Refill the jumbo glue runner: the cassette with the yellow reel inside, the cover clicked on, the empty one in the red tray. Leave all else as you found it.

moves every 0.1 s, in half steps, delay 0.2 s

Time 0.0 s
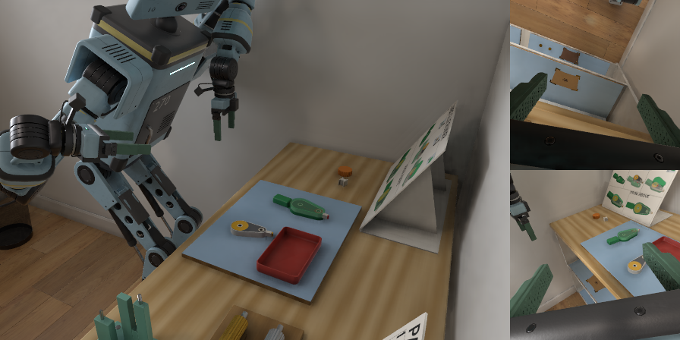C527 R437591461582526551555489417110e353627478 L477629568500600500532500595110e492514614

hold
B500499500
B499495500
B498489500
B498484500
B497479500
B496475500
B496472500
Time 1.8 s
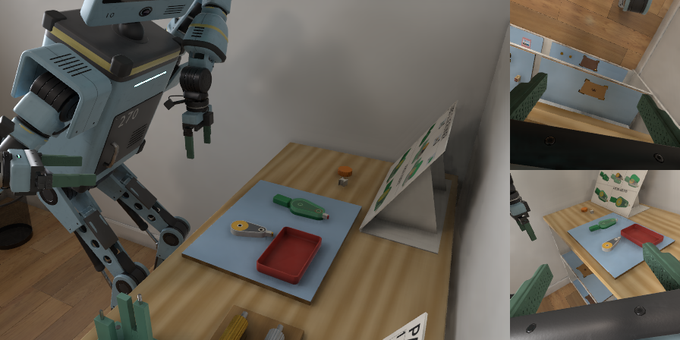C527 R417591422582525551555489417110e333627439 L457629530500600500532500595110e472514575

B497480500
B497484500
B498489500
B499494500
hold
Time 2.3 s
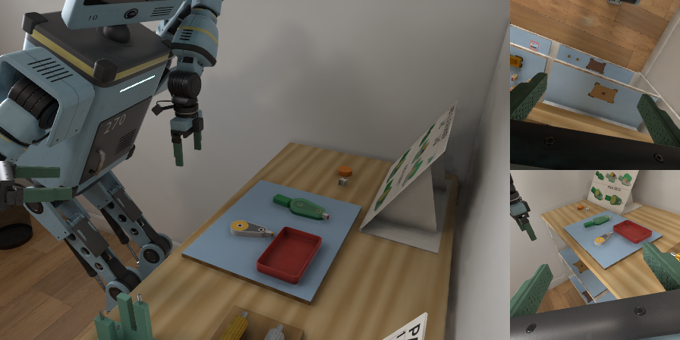C527 R412591413582525551555489417110e329627430 L452629520500600500532500595110e467514566

hold
hold
hold
hold
R527524501520502511460 L524500470496474499466e522518502
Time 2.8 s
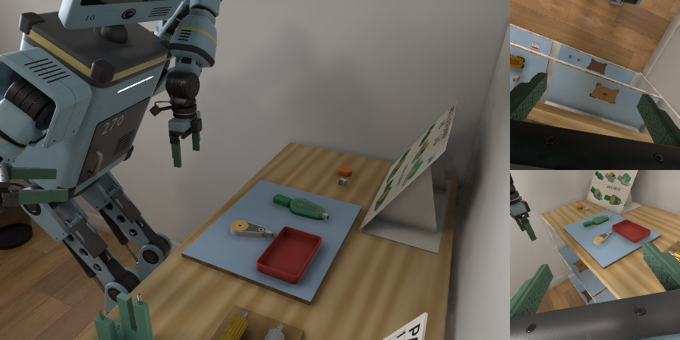C527 R413591413582525551555489417110e328627429 L452629520500600500532500595110e467514566

R556550506537502521460 L550500443494446498500e542538502
R574560513545500528460 L562500434493436499500e549548503
R579560522545500530460 L564498436491436498500e546550503
R581556536544498532473 L566498440491434498500e543552503
R582550545539494531500 L566500445491432498500e542556502
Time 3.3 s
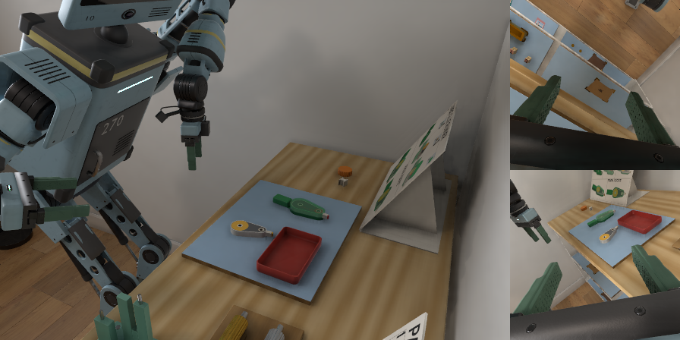C527 R427603416577524559553526419064e330624425 L464629507502600495487505599076e477524566

R583546553534492532500 L567498448490434500500e538554504
R581542559528492532500 L568500452492434501500e522538495
R576538565522492533500 L569500458492434501500
R572534570521492532500 L568498462492434501500
R565530569516492531500 L565500470492438501500
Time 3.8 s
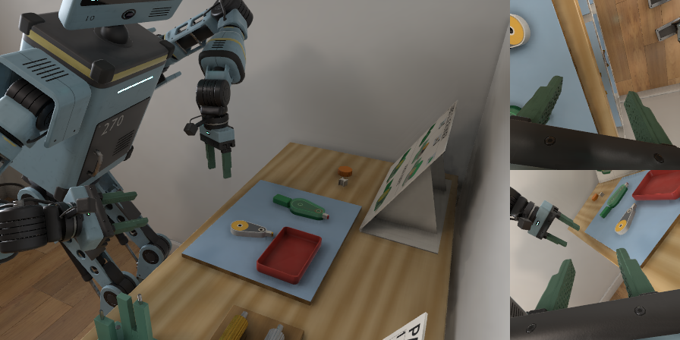C527 R449615431565526572544564437052e340617411 L483629493506599490430511571076e484536565

R559526567512492527500 L562500473492442501500
R552524567507492526500e573488469 L560502476492444501500
R549524570505492527500e583522489 L559502480492444504500
R549522577503492528500e591536501 L562502483492442504500
R551522587501492531500e600534505 L565502485490438503500e506524489
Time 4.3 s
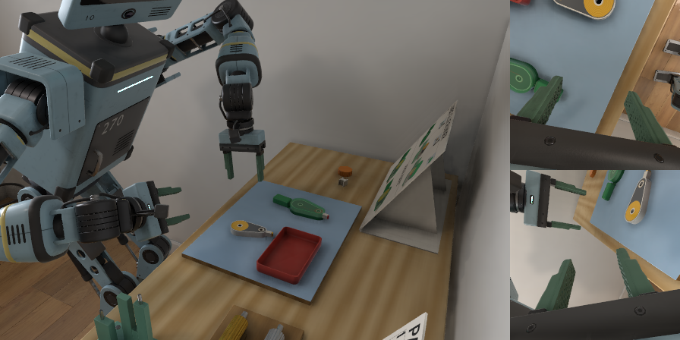C527 R465623450550534580529580447052e360613401 L500629486510599488403512521076e485540561

R551522591496492530500 L566502488490436503500e509528492
R545522594491492531500 L569504493490436503500
R541520596488494531500 L568504495490434503500e509532492
R538520597484496530500 L567506499492434504500e509538495
R534520596478498528500 L565506505491436505500e509536495
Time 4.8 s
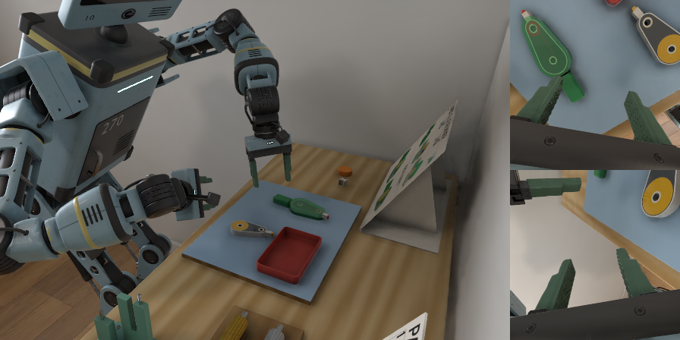C527 R477629475532550581509583445052e389620405 L519630483514598487409508460076e487548558

R530520595472502529500 L559506506489438504500e509534495
R530518595465506526500 L551504507492446501500e506528492
R529518592457510522500 L533504506496464502500
R530520582451516517500e624462572 L516504505497482500500
R532516563444522509500
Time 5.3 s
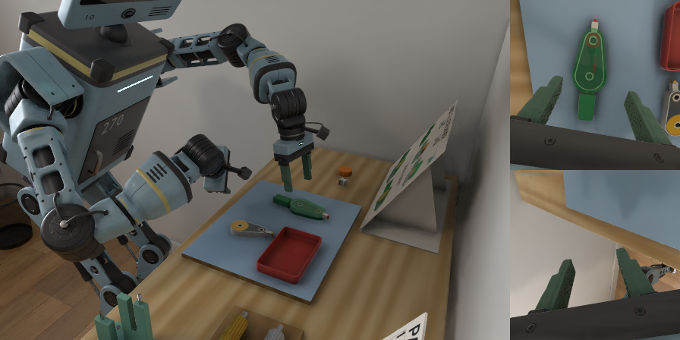C527 R486635502518578560487563423052e422618420 L533632484516598488441500419076e488556556

R533510542443526498500 L502498501500498500500
R539504521443528488500
R546504500446528481500
R551500484450528473500
R555496469453528466500e537446537
